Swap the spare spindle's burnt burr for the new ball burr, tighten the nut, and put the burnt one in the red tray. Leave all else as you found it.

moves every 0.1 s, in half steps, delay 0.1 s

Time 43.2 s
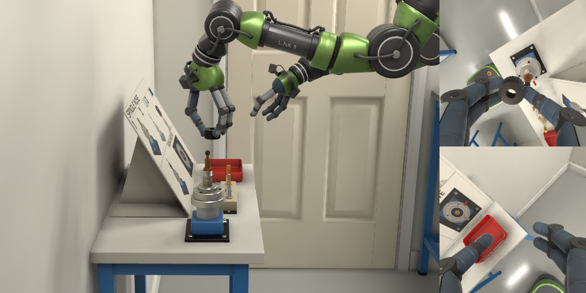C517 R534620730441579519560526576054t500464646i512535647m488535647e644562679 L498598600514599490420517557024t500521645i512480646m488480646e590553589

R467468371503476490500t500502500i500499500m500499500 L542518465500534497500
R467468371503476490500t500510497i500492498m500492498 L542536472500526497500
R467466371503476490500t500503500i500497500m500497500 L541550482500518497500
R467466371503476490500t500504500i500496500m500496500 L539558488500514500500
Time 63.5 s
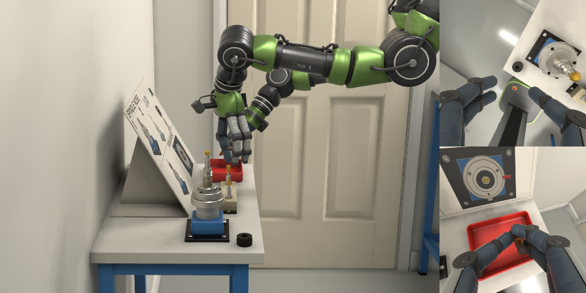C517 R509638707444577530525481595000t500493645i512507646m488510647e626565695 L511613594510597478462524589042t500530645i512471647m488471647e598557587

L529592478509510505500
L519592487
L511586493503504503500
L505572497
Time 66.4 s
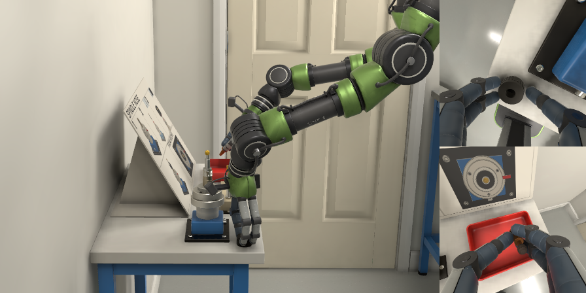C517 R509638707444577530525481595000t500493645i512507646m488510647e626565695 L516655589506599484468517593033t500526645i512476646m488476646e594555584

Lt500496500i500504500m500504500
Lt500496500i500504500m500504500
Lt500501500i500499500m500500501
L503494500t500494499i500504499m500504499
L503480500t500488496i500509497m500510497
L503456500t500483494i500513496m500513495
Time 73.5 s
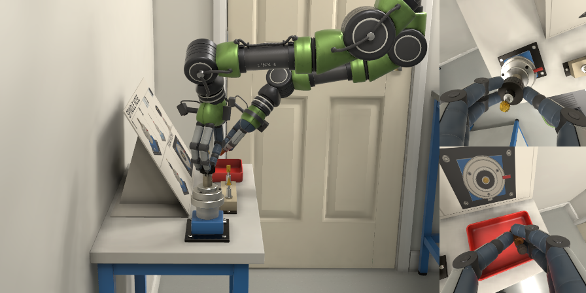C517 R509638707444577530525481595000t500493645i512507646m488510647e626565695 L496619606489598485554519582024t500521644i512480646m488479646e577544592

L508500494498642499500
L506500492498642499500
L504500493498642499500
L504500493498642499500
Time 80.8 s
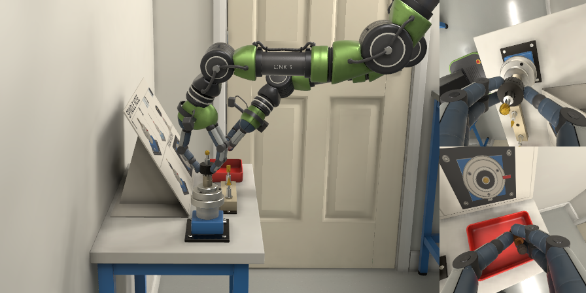C517 R509638707444577530525481595000t500493645i512507646m488510647e627565695 L495620606517598494408518534024t500521645i512480646m488479646e588551592

L506496499500574500500t500467482i500527488m500525489
L507496501500600500500t500466482i500528488m500526489
L507496501500622500500
L508496499501636498500i500527488
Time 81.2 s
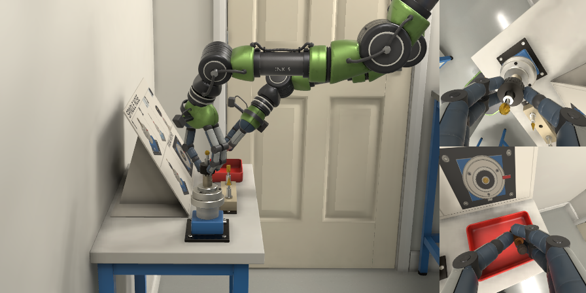C517 R509638707444577530525481595000t500493645i512507646m488510647e627565695 L495620606512598487431518570023t500520644i512480646m488480646e587551592

L508496499501644498500
L508496499503646500500
L508496496503646500500
L508496496501646498500
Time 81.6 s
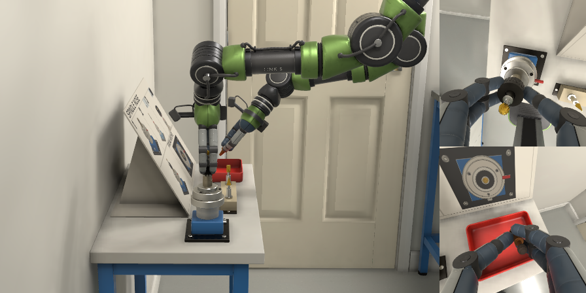C517 R509638707444577530525481595000t500493645i512507646m488510647e627565695 L496620606501598481495519598023t500520644i512480646m488480646e582548591

L507496495500646497500
L505496494500646497500
L505496494500646497500
L504496493500646500500
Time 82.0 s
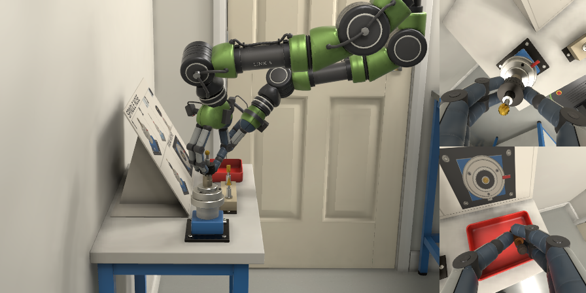C517 R509638707444577530525481595000t500493645i512507646m488510647e627565695 L496620606487598487570518569023t500520644i512480646m488480646e575542592

L504496493500646500500
L501496493498646499500
L501496493498646499500
L499496494497646500500
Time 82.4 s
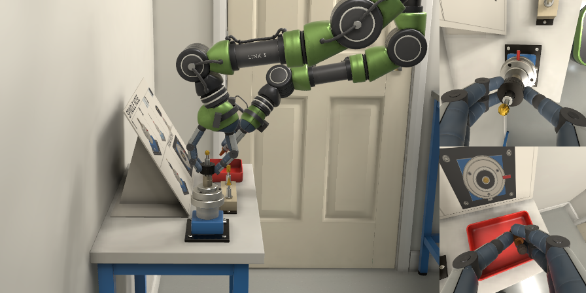C517 R509638707444577530525481595000t500493645i512507646m488510647e627565695 L496620606482598502598518493023t500520644i512480646m488480646e572539594

L499496494499648502500
L498496496499648502500
L498496496499648502500
L497496497497646503500
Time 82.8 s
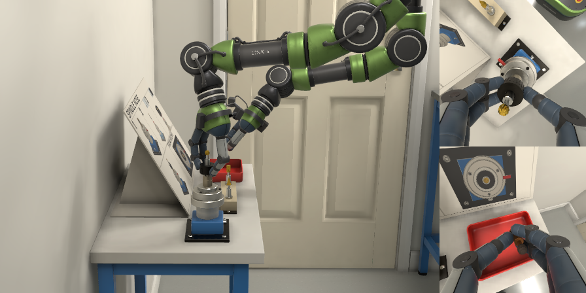C517 R509638706444577530525481595000t500493645i512507646m488510647e626565695 L496620605491598517550519416023t500520644i512480646m488480646e575541596

L497496500497646503500
L499496502497646503500
L499496502499648502500
L500496503499648502500
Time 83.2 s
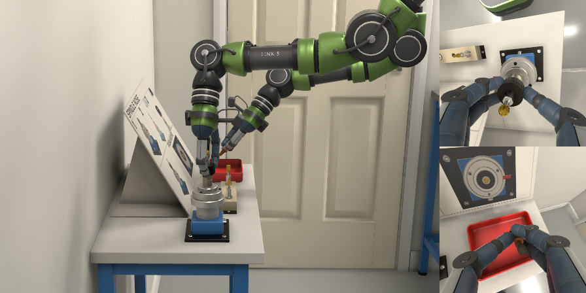C517 R509638706444577530525481595000t500493645i512507646m488510647e627565695 L496620605506598517470518407023t500520644i512480646m488480646e581546596

L500496503500646503500
L502496504500636503500
L502496504500618503500
L503496503500594503500
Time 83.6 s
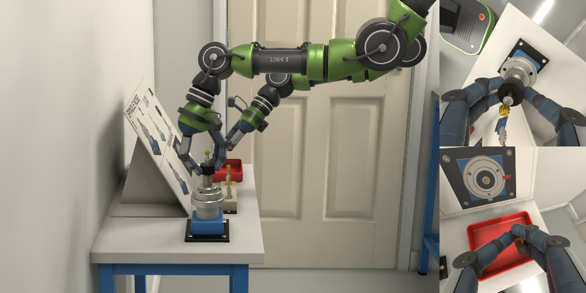C517 R509638707444577530525481595000t500493645i512507646m488510647e627565695 L495620605517598507411518459023t500520644i512480646m488480646e586550595

L503496503502568501500
L503496500502544501500
hold
hold
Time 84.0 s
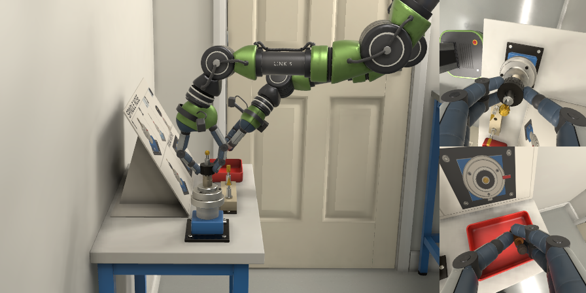C517 R509638707444577530525481595000t500493645i512507646m488510647e627565695 L495621605518598500402518496023t500520644i512480646m488480646e588551593

hold
hold
L504496498501498498500t500474488i500521491m500520492
L504496498501494498500t500491497i500508498m500507498
L504496498500478500500t500501500i500499500m500499500
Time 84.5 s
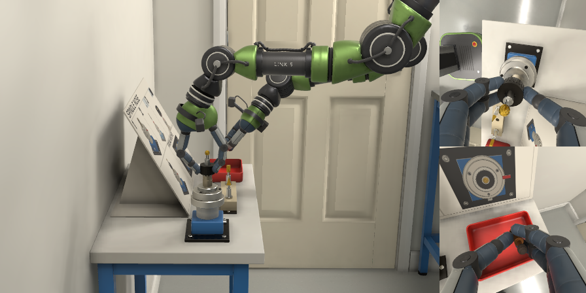C517 R509638707444577530525481595000t500493645i512507646m488510647e627565695 L495621606517598500402517498023t500520644i512480646m488480646e588552593

L504496498500456500500t500502500i500498500m500498500
L505496497500428500500t500502500i500497500m500497500
L504498495500402500500t500503500i500496500m500496500
L504498495500382500500t500505500i500494500m500495500
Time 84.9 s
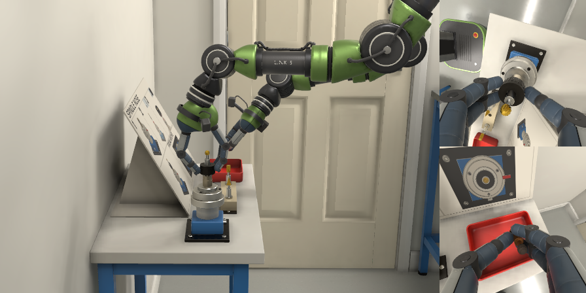C517 R509638707444577530525481595000t500493645i512507646m488510647e627565695 L495620605517598504404518477030t500524645i512478646m488478646e588551594

L504498495500368500500t500505500
L504498498499360502500t500503500m500497500
L504498498499356502500
L504498498497356500500
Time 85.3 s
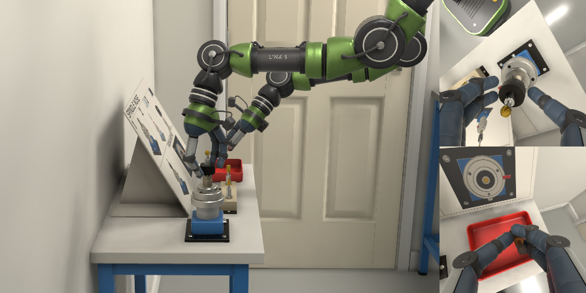C517 R509638707444577530525481595000t500493645i512507646m488510647e627565695 L496620605510598516445519419040t500529645i512473647m488473646e584549595

L505498497498356499500
L505498497498358499500
L506498499498358499500
L506498499498358499500
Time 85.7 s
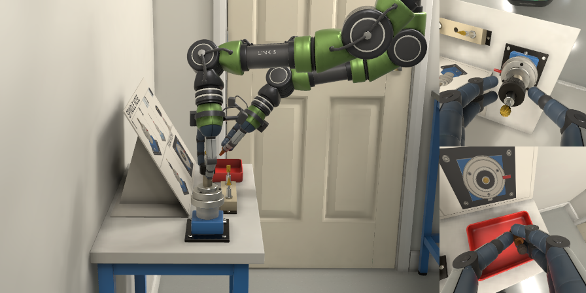C517 R509638707444577530525481595000t500493645i512507646m488510647e627565695 L496620605495598518524518405040t500529645i512472647m488472646e578544597

L507496501501356498500
L506496499501356498500
L504496501501356498500
L504498501501358498500
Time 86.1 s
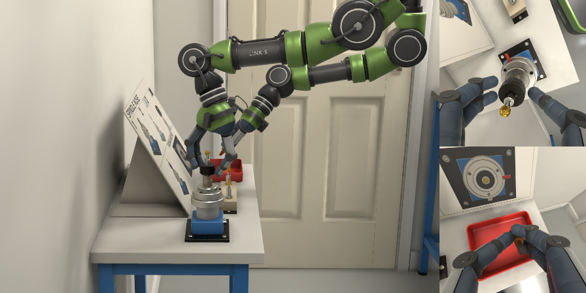C517 R509638707444577530525481595000t500493645i512507646m488510647e627565695 L496620606483598508587519455040t500529645i512472647m488472646e573540596

L503498503501358498500
L503498503501358498500
L502498501501356498500
L502498501501356498500
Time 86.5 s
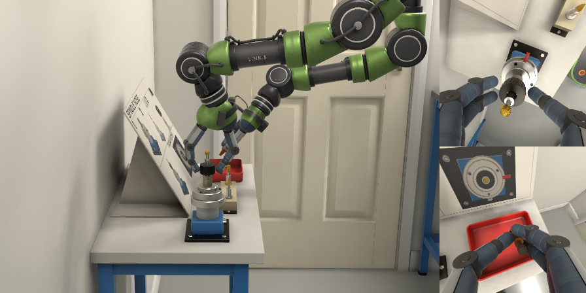C517 R509638707444577530525481595000t500493645i512507646m488510647e627565695 L496620606483598493592518534040t500529645i512472647m488472646e573540593

L502498501501356498500
L502498501502356501500
L502498501502356501500
L501498498502358501500
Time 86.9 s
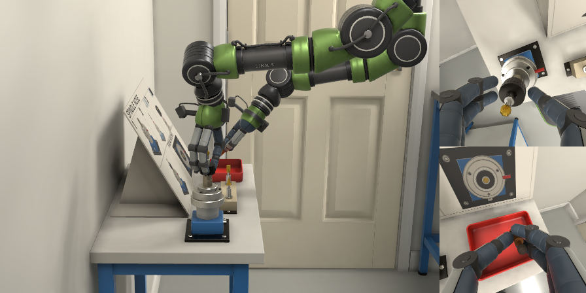C517 R509638707444577530525481595000t500493645i512507646m488510647e627565695 L496620606494598483535518592040t500529645i512472647m488472646e577544591

L500498500502358501500
L498498499502358501500
L500498500502360501500
L500498500502374501500
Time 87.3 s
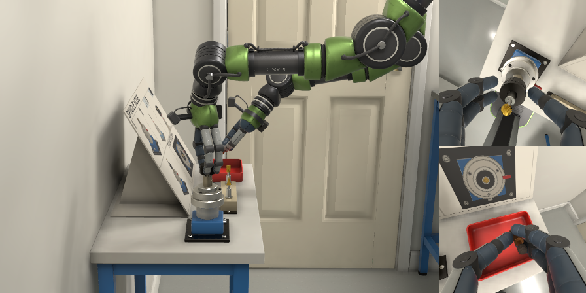C517 R509638707444577530525481595000t500493645i512507646m488510647e627565695 L496620606507598483465519592040t500529645i512472647m488472646e584549591

L500498500500394503500
L500500500500422503500
L501500498499446502500
L501498498499470502500
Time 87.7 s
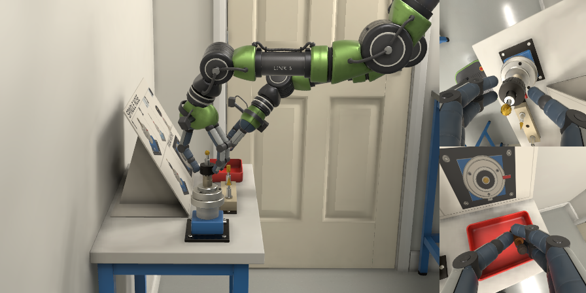C517 R509638707444577530525481595000t500493645i512507646m488510647e627565695 L495620606516598493411518542040t500529645i512472647m488472646e587551592

L501498498500486500500
hold
hold
hold
